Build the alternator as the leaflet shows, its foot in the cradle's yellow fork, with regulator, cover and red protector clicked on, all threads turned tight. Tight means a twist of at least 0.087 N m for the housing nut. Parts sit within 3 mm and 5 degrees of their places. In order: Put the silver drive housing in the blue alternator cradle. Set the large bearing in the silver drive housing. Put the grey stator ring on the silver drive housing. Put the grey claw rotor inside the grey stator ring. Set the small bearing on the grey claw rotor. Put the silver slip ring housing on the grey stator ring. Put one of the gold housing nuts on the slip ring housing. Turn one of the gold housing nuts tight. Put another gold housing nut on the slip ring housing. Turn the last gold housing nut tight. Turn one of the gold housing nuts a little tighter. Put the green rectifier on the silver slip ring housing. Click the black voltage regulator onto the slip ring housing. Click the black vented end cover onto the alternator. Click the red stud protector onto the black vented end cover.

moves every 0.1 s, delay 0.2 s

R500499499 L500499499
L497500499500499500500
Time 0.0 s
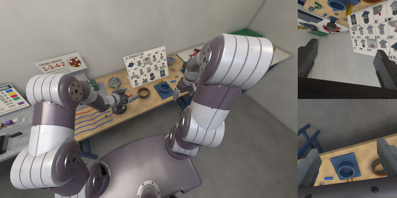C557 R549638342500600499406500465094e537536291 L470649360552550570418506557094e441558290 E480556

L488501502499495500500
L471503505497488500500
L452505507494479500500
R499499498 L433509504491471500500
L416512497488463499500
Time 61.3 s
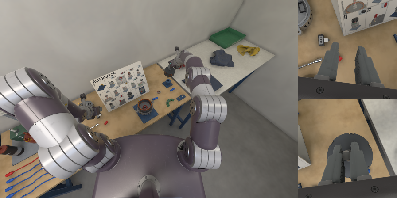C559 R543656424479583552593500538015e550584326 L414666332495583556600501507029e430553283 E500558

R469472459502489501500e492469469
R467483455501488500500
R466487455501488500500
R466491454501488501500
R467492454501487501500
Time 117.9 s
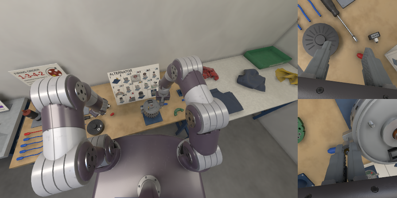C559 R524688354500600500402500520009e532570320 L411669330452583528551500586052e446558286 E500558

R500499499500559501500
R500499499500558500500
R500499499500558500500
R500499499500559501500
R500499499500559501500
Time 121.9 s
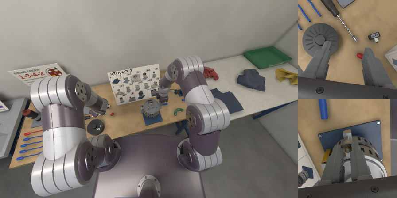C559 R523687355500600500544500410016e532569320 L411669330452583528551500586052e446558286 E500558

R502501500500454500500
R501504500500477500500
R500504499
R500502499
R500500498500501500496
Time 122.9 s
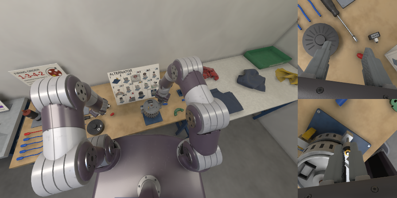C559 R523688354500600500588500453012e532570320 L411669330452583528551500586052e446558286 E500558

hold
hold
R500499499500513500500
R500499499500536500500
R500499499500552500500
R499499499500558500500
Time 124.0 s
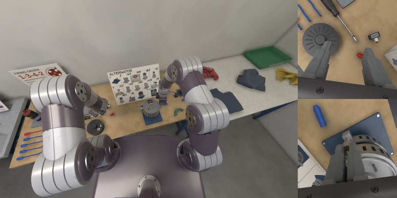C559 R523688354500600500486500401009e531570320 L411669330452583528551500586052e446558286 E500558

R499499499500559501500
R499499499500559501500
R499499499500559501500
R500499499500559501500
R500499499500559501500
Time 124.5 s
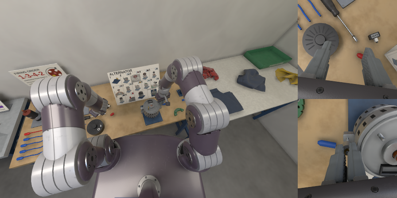C559 R523688354500600500403500476009e531570320 L411669330452583528551500586052e446558286 E500558

R500500499500559501500
R500500499500559501500
R500500499500559501500
R500500499500559500500
R500500499500559500500
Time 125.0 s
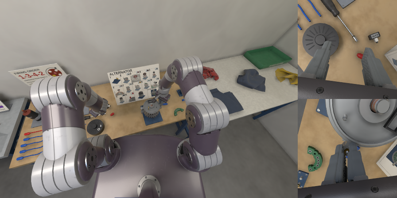C559 R523688354500600500426500568009e532570320 L411669330452583528551500586052e446558286 E500558

R500500499500558501500
R500500499500558501500
R500500499500559501500
R500500499500559500500
R500500499500559500500
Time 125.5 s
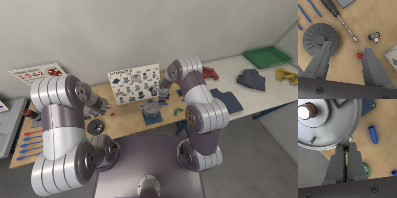C559 R523688354500600500536500593009e532570320 L411669330452583528551500586052e446558286 E500558

R500500499500546501500
R500500499500523501500
hold
hold
R500500499500499500510
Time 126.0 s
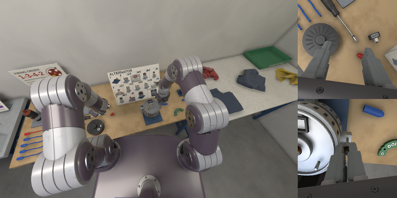C559 R523688355500600500585500553009e532570321 L411669330452583528551500586052e446558286 E500558

R500500499500499500507
R500500498500496500500
R499497498500477500500
R500494498500455500500
R500494497500445500500
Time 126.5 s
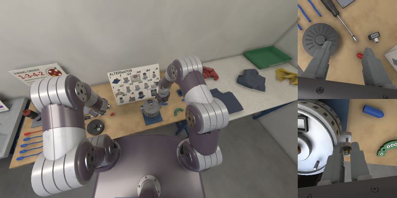C559 R523688355500600500581500558015e531570320 L411669330452583528551500586052e446558286 E500558

R499495498501443501500
R499498498500443501500
R500500499500443500500
R501500500500443500500
R501499500500443500500
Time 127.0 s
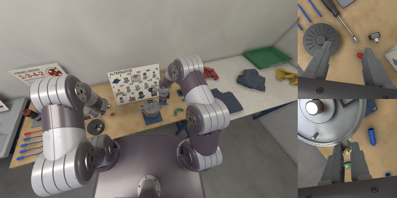C559 R523687355500600500484500599016e532569320 L411669330452583528551500586052e446558286 E500558

R501499499501444500500
R500499498501444500500
R500499498500444500500
R500499499500443500500
R501500500501443500500
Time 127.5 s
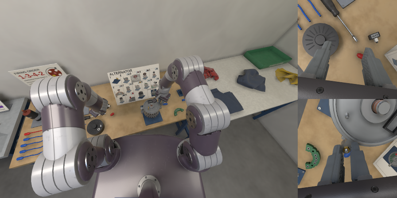C559 R523687354499600500407500536016e532569320 L411669330452583528551500586052e446558286 E500558

R501500500501444500500
R501499499500444499500
R500499498500444499500
R500499499501444500500
R500499499501444500500
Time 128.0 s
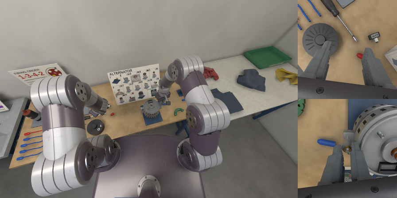C559 R523687354500600500416500445016e532569320 L411669330452583528551500586052e446558286 E500558

R501499499501444500500
R501500499500447500500
R501503499500467500500
R500505499500488500500
hold
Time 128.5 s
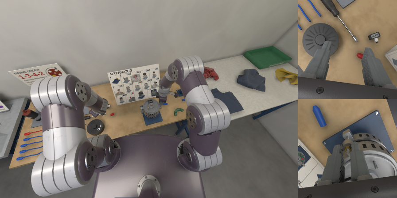C559 R523687354499600500502500400016e532570320 L411669330452583528551500586052e446558286 E500558

R500500499501500500484
hold
hold
hold
R500500500500504500500
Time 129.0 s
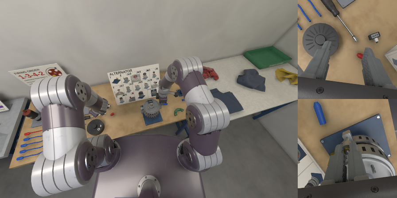C559 R523688354500600500504500400010e532570320 L411669330452583528551500586052e446558286 E500558

R500500500500523500500
R500500500500544500500
R500500500500554500500
R500500500500556501500
R500500499500557501500
R500500499500557501500
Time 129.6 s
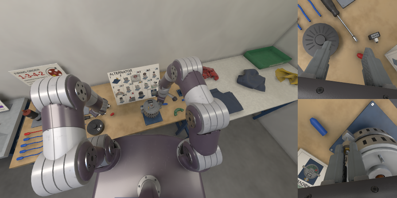C559 R523688355500600500452500412010e531571320 L411669330452583528551500586052e446558286 E500558

R500500499500556501500
R500500499500556501500
R500500499500556501500
R500500499500556500500
R499500499500556500500
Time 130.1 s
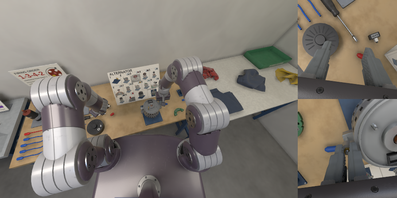C559 R523688355500600500400500507010e532570320 L411669330452583528551500586052e446558286 E500558

R499500499500556501500
R499500499500556501500
R499500500500556501500
R499500500500556501500
R499500500500557501500
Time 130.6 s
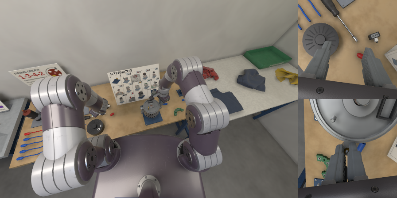C559 R523688354500600500456500590009e531571320 L411669330452583528551500586052e446558286 E500558

R499500500500557500500
R499500500500552500500
R499500500500533500500
hold
hold
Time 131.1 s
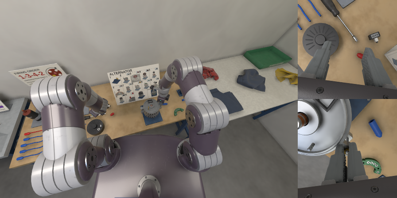C559 R523688354500600500550500586009e531571321 L411669330452583528551500586052e446558286 E500558

hold
R499500500501500501510
R499500500501500501507
hold
R499500498500499500500
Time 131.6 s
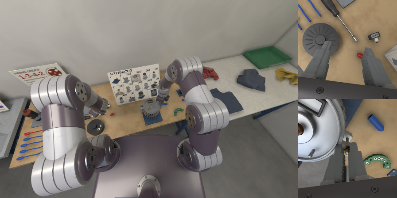C559 R523688355500600500555500584016e531570320 L411669330452583528551500586052e446558286 E500558

hold
hold
R507492499500496500500
R516486499500492500500
R529488500500488500500
R540495500500484500503
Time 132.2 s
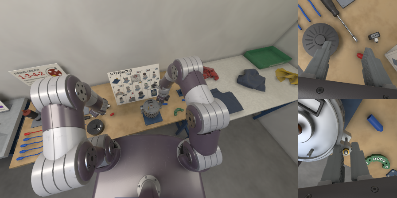C559 R525687354500600500553500585017e532570320 L411669330452583528551500586052e446558286 E500558

R545499500500481500500
R545500500500481500500
R544499500500481499500
R544499499500481499505
R544499499500481499500
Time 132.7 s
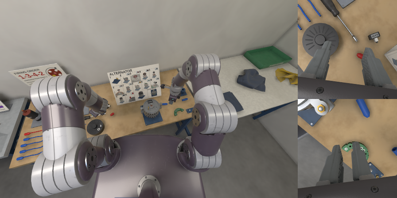C559 R546684355499600500523500597019e548567319 L411669330452583528551500586052e446558286 E500558

R544500500501481499500
R544500500501481499500
R543500500500482499504
R542500500500482499500
R540500501500481499500
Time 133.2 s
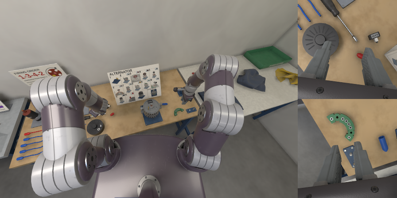C559 R569684355499600500489500599028e562568319 L411669330452583528551500586052e446558286 E500558

R538504500500481499500
R535508500500481499500
R530516500500481499500
R525525499500481499500
R520534499500482499500
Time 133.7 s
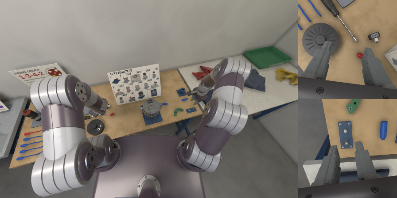C559 R589687356499600500456500590028e574574320 L411669330452583528551500586052e446558286 E500558

R515538500501482499500
R510535500501484500500
R507527499500488500500
R504514498500494499500
R501504499501498499500
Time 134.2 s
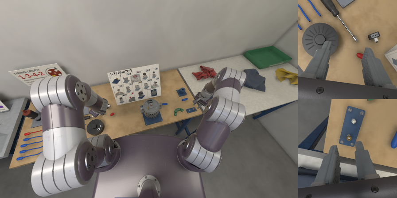C559 R598704356499600500432500573028e580587323 L411669330452583528551500586052e446558286 E500558

hold
hold
hold
hold
R498511501500504500500
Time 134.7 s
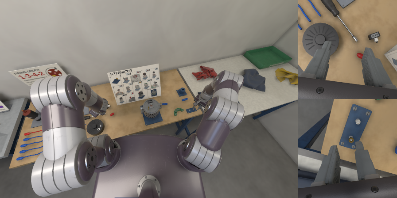C559 R599708356500600500428500569028e581591324 L411669330452583528551500586052e446558286 E500558

R497522503500508500500
R497526503500508500500
R498523502500505500500
R499513501
R499503500
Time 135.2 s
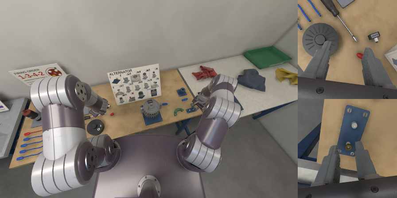C559 R598717357499600499435500576028e581598326 L411669330452583528551500586052e446558286 E500558

hold
hold
hold
R500499499500500500472
hold
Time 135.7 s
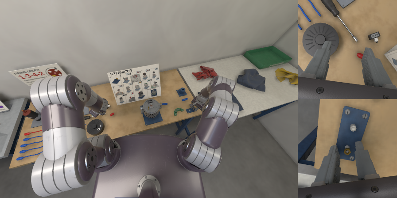C559 R598719358499600500435500576028e581601327 L411669330452583528551500586052e446558286 E500558

hold
hold
hold
hold
R498486499501498499500
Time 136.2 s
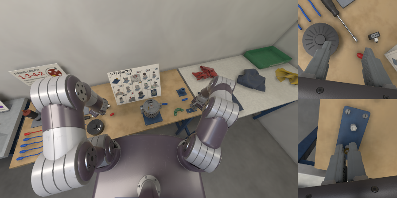C559 R598719357499600500435500576009e581601326 L411669330452583528551500586052e446558286 E500558

R497472499501495499500
R492460498500487500500
R487453497499479501500
R484448497499474500500
R483446497499473500500
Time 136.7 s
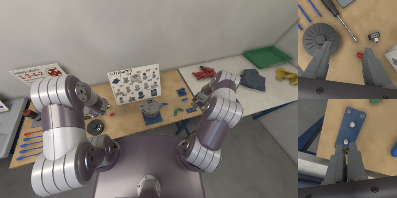C559 R595704357500600501423500563009e578587324 L411669330452583528551500586052e446558286 E500558

R483446497499472500500
R483447497499472501500
R481449497499470501500
R478453496499468501500
R473464496500466500500
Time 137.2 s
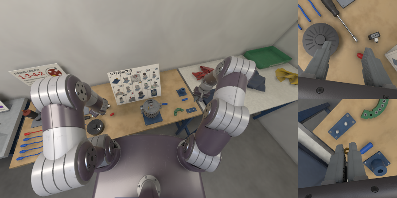C559 R586676356500600500401500516009e569565315 L411669330452583528551500586052e446558286 E500558

R469476496500465500500
R466487495499464500500
R464494494499464501500
R463498494500464501500
R463499495500465501500
